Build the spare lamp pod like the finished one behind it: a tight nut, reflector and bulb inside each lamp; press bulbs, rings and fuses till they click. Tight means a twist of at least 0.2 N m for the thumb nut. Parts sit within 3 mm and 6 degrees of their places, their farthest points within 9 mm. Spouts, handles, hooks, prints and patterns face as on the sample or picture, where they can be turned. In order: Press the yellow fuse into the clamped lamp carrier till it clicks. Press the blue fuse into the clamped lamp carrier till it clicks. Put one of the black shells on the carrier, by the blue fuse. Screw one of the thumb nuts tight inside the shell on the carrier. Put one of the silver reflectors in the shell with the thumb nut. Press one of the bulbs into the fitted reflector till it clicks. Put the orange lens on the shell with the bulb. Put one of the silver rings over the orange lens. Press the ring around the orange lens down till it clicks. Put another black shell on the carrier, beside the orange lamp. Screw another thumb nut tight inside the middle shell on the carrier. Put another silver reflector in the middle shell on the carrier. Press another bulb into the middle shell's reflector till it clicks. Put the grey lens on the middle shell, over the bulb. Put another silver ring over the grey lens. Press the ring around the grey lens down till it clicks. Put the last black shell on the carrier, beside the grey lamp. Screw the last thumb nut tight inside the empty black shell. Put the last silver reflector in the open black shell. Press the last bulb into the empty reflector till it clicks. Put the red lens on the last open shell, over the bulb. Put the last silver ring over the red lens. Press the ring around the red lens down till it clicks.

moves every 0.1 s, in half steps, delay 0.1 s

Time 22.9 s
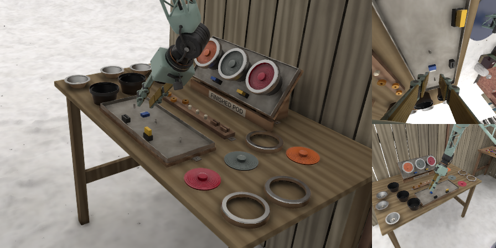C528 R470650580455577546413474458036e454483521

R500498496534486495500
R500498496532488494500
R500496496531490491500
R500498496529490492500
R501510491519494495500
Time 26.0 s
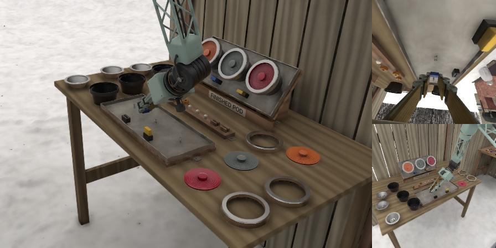C528 R469654577458567561414492449027e459488513

R495492497467520504500
R495492497467520504500
R494492499467520504500
R496494500467520504500
R492494498466520505500
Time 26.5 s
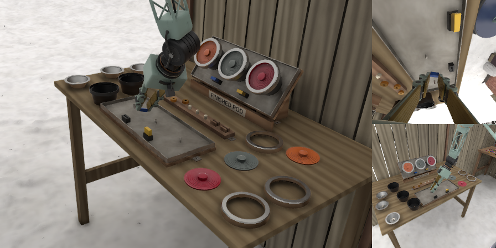C528 R468652577466581547407477472027e450475521

R492494498466520505500
R492494498467520504500
R492494498467520504500
R492494498466520505500
R492496498466522505500
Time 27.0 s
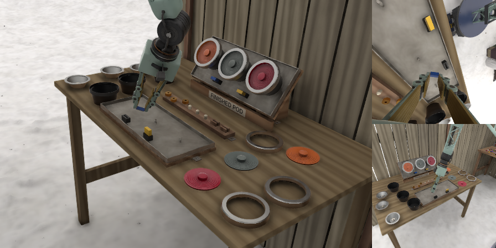C528 R466650576469591528405468500027e442468530

R492498498468522506500
R492496498469520505500
R492496498467520504500
R490496497466520505500
R490496497466520505500
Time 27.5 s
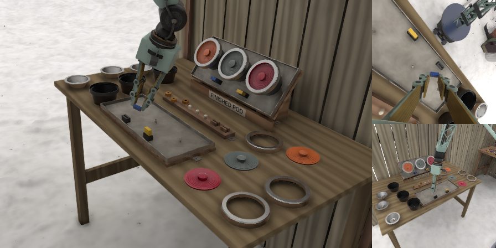C528 R464649575469595508410468530027e437468540

R491496495468520506500
R490498497469520505500
R490498497467522504500
R490496497466522505500
R490496497468520506500
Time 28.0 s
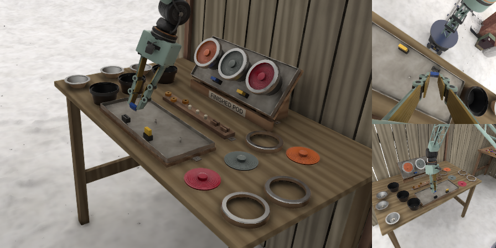C528 R461648574464592487421477556027e435474549

R490500497468520506500
R488498497468522506500
R488500497468522506500
R489500495471520506500
R489504495473518507500
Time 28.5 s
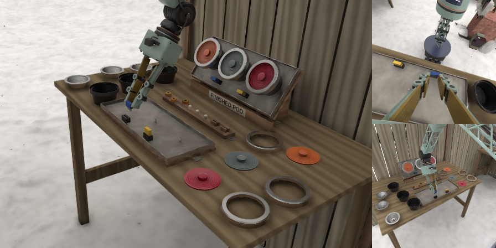C528 R459647573455584469435493576027e436486557

R490516497484512504500
R492528498493504503500
R494520499
R497508501
R500500500501500498500
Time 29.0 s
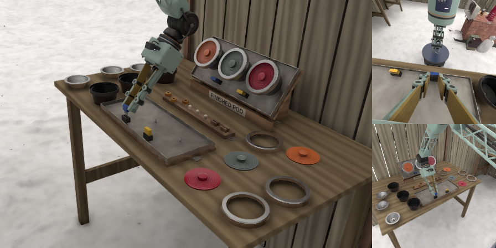C528 R457651572450579463441500581027e438493560

R500500500
hold
hold
R500508500
R500514500
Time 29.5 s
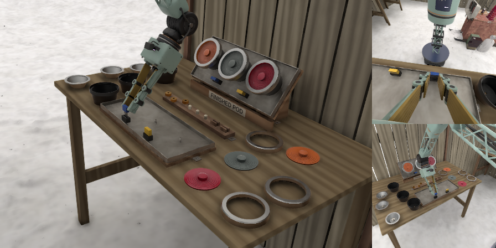C528 R457652572451579464441500581027e438493560

R500518500
R500514500
R500510500
hold
hold
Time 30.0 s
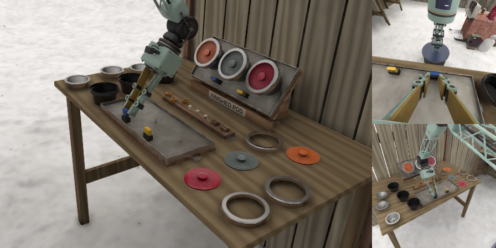C528 R457655572450579464441500581027e439496560

hold
R500508500
R500514500
R500518500
R500520500
hold
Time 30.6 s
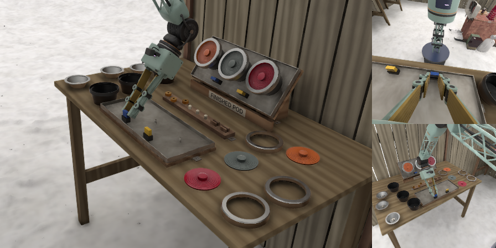C528 R457656572450578463441500581027e440498561

hold
R498506499
R498502499502500497512
R500500500
R500500500
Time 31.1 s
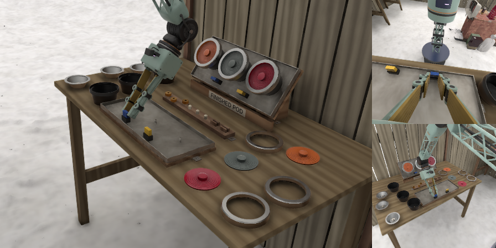C528 R457656572451579464441500581028e439497560

hold
hold
hold
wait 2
R499476502
R497452505502498501540
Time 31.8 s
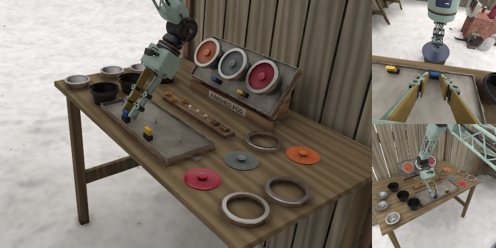C528 R457656572451579464441500581039e439495560

R485446521509490494540
R472458539514482488540
R461466553518478485540
R461476556520478486540
R460484558520476486540
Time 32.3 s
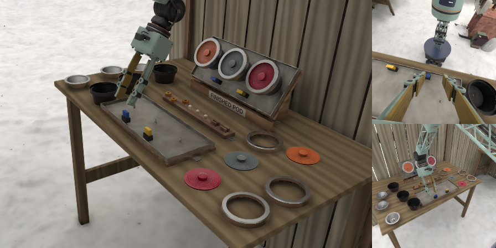C528 R450644582463587468430497572074e425475564

R459486559523476486540
R457488558523478486539
R457490558523478486500
R459492559523478486500
R459494559523476486500
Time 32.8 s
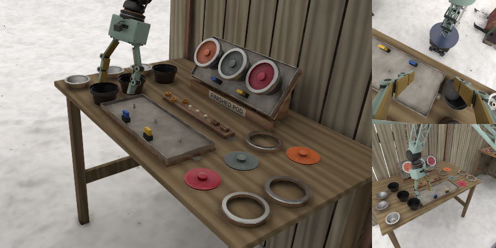C528 R438641598482596480415495553134e408460569

R459496559523476486500
R457498558522478487500
R459504557522480487500
R464512551519482488500
R478522533511488493500
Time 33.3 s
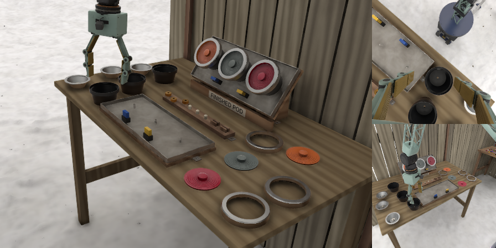C528 R427641614498600496405499532134e394452574

R490526513505496499500
R498518503
hold
hold
hold
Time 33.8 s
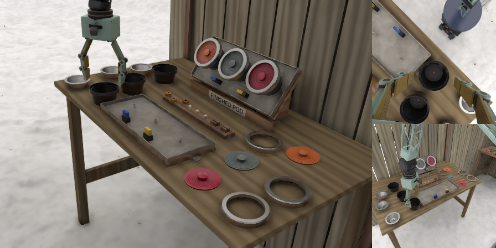C528 R424645617500600500404500529134e394454576

R501526498
R501550498
R502556501
R500540500
R498520499
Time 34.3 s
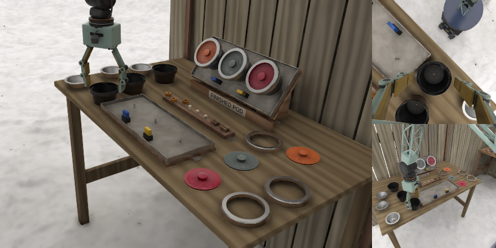C528 R425655617500600499404500529134e397463581

hold
hold
R500500500500500500460
R500500500500500500460
R500500500500500500460
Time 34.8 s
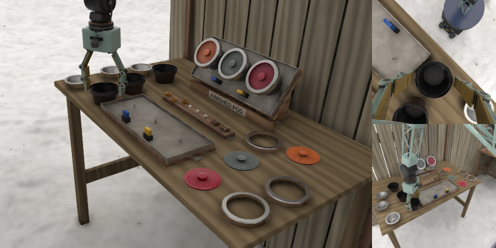C528 R425656617500600500404500529134e397463581

R500500500500500500460
R500500500500500500460
R500500500500500500490
R500500500500500500490
R500500500500500500490
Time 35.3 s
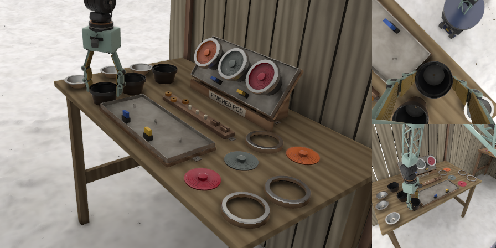C528 R425656617500600500404500529114e397463581

hold
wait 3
R501474498500496500500
R505446496500492500500
R520424486500482500500
R541424476499470502500
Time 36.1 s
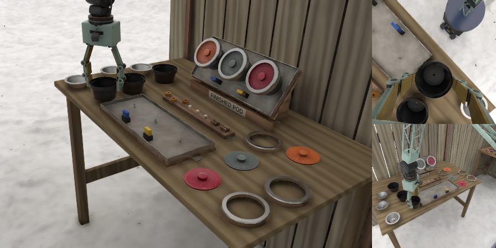C528 R426646616501600501402501522114e395455576

R563442458499464502500
R578466449499464502500
R585488444500464500500
R584500443498464499500
R576512448499466497500
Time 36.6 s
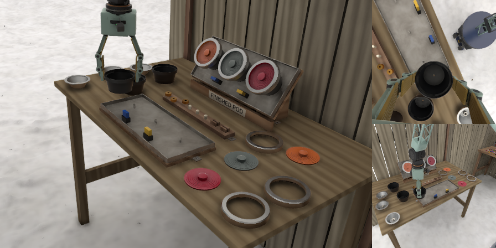C528 R447638602498600501401498487114e407450561

R566522456498472496500
R541530471498484496500
R516532489499494497500
R503520499
hold
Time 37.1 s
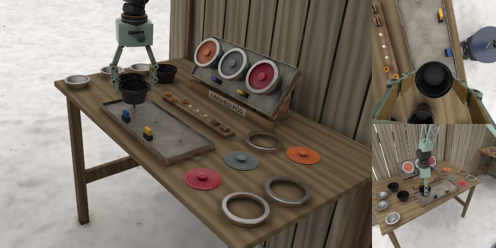C528 R457644596499600500404499473114e415456558

hold
hold
R500518500
R500532500
R500534500
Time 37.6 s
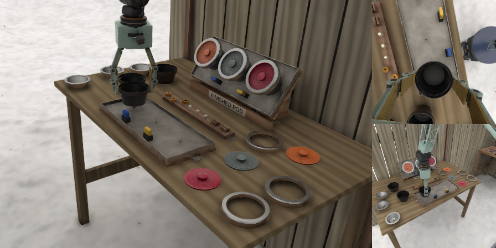C528 R457648596499600500404499473114e416459560

R500520500
R500516500
R500518500
hold
hold
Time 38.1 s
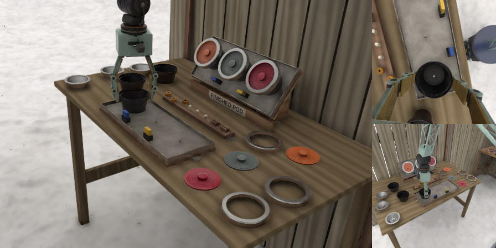C528 R457652596500600500404500473114e418462561

R500502500500500500511
hold
hold
hold
hold
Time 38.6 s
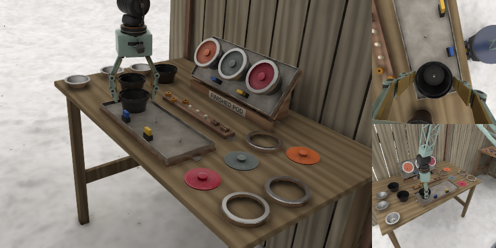C528 R457653596500600500404500473125e418462561

hold
R500474500
R502446504500498500460
R518430520500486500460
R539436540500474500460
R555456559497468501460
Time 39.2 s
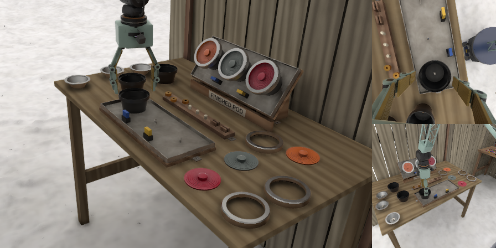C528 R459641599500600501406501466116e414455558

R567474571497466501460
R573496577500464500460
R574506575503464499460
R572520574504464498461
R567536571502464497500
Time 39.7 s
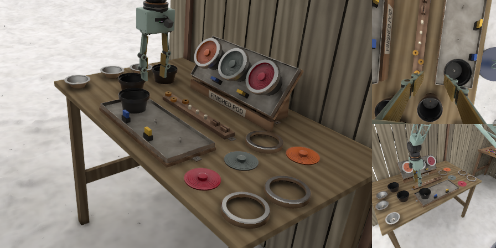C528 R478636618499600499422498437055e419469565

R551554554502468497500
R533564534505474496500
R516558517505484496500
R506542506
R502524501
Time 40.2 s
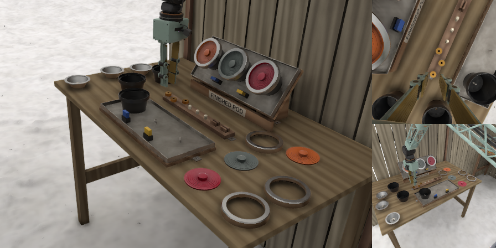C528 R487650629498600498439498421037e425486572

hold
hold
hold
hold
hold
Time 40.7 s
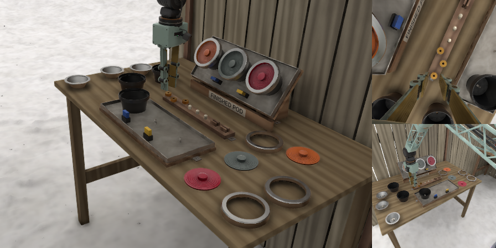C528 R487652629500600500439500421037e425486571

R499518502
R499534502
R500538500
R500526500
R500512500
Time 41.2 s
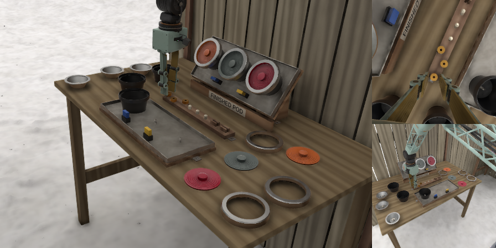C528 R487658629500600499439499421037e426491573

hold
hold
R500500500500500500480
hold
hold
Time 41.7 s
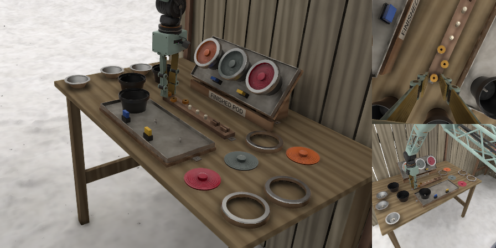C528 R487659629500600500439500421037e426491573

hold
hold
hold
hold
hold
R498476499500498500500
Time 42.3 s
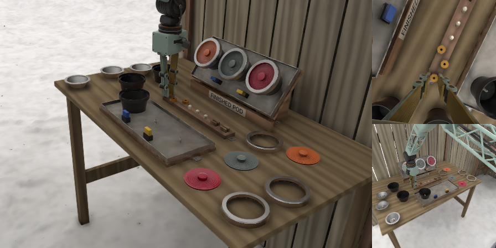C528 R487659629500600500439500421025e426491573

R494450494500492500500
R482432480500482500500
R468434464500472500500
R453444450499466502500
R445454441498466503500
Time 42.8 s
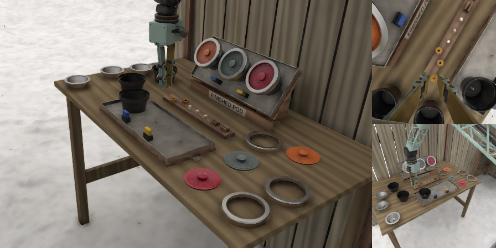C528 R482645623502600501453502412025e420472567

R441470436496466502500
R438478432495466504500
R437484431495466504500
R438490432497466505500
R441498439497470505500
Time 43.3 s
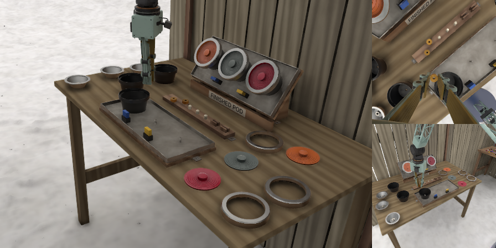C528 R465638605502600501484502401025e414455559

R450508448496474502500
R470520468496484502500
R488526488496490502500
R499522497498472503500
R500508500499448502500
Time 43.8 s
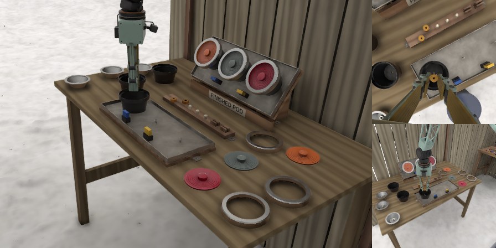C528 R456642596500600500505500400025e414454558

R500498500500436500500
R499498502501438498500
R500500500500462500500
hold
hold
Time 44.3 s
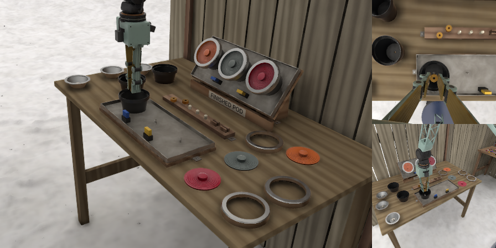C528 R456642595500600500549500413025e414454558

hold
R500518500
R500538500
R499552502
R498550499
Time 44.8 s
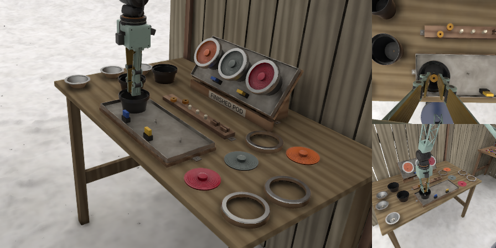C528 R456648595499600499549500413025e416460560

R500538500
R500524500
R500514500
R500512500
R500512500
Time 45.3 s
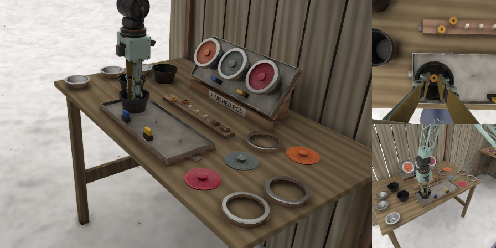C528 R456656596500600500549500413025e419465563

R500512500
hold
hold
R500502500500534500500
R500502500500568500500
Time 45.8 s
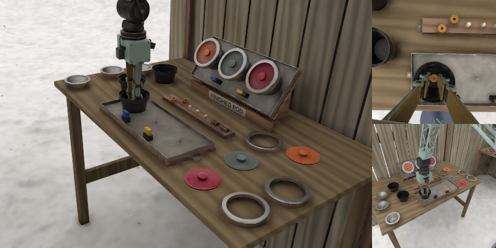C528 R456658596500600500546500411025e419466563

R500502500501580498500
R500502500500582500500
R500502500500582500500
R500502500500582500500
R500502500500582500500
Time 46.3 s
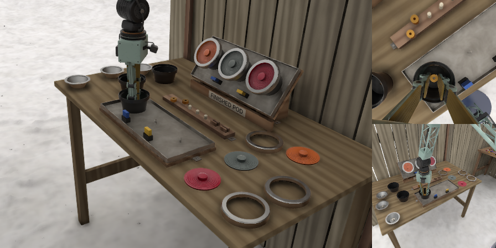C528 R456658596500600500471500404025e419466563

R501502498500582500500
R501502498502582501500
R500502500500580500500
R501502498500580500500
R500502500500582500500
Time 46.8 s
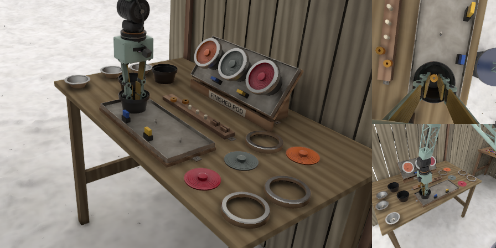C528 R456658596500600500412500452025e419466563

R501502498500582500500
R500502500498580499500
R498502499500580500500
R498502499500582500500
R499502497500582500490
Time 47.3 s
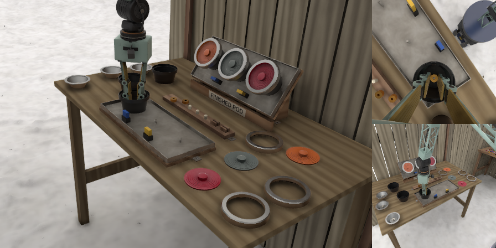C528 R457658596500600500404500528025e419466563

R500502500500582500500
R500502500500580500500
R500502500500580500500
R500502500500580500500
R500502500502582501500
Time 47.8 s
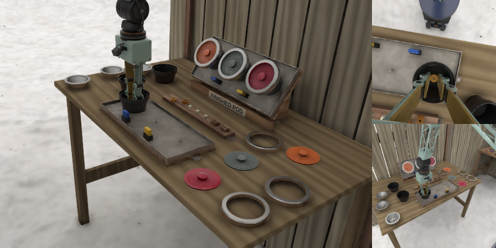C528 R457658596500600500452500588025e419466563

R500502500500582500500
R500500500500580500500
R500500500500580500500
R500500500502582501500
R500500500500582500500
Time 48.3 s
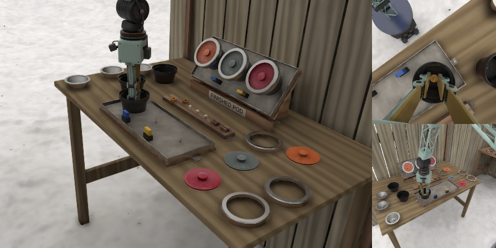C528 R457658596500600500528500596025e419466563

R500500500500580500500
R500500500500580500500
R500500500502580501500
R500500500500580500500
R500500500500580500500
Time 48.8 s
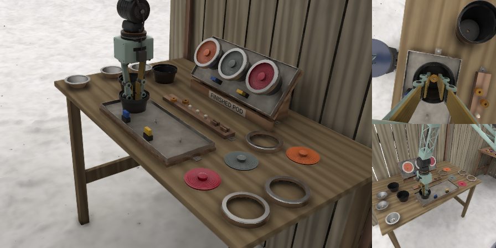C528 R457658596500600500587500549025e419466563

R500500500500580500500
R500500500501580498500
R500500500500580500500
R500500500500580500500
R500500500500582500500
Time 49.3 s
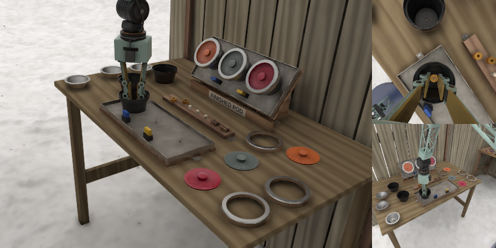C528 R457658596500600500596500474025e419466563

R500500500500564500510
R500500500500530500508
hold
hold
hold
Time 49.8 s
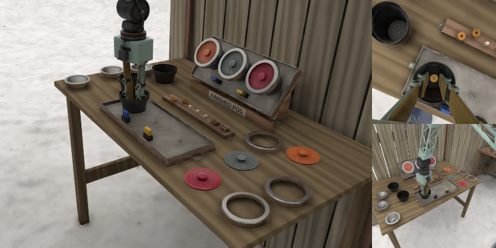C528 R457658596500600500580500440033e419466563

hold
hold
hold
R500500500500466500500
R500500500500432500500
R500500500500422500500
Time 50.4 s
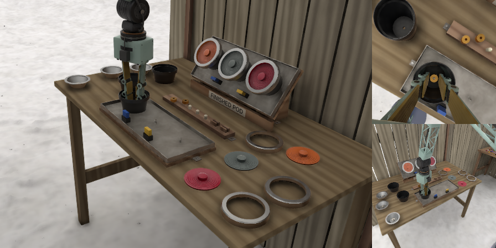C528 R457658596500600500593500463033e419466563

R500500500500422500500
R500500500500422500500
R500500500500422500500
R500500500500422500500
R500500500500422500500
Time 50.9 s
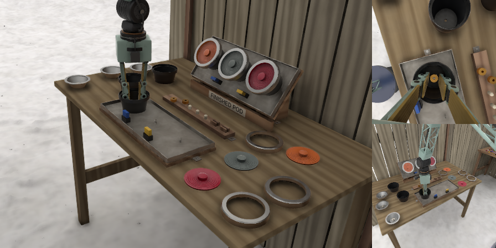C528 R456658596500600500593500537033e419466563

R500500500500422500500
R500500500500422500500
R500500500500422500500
R500500500500422500500
R500500500500422500500
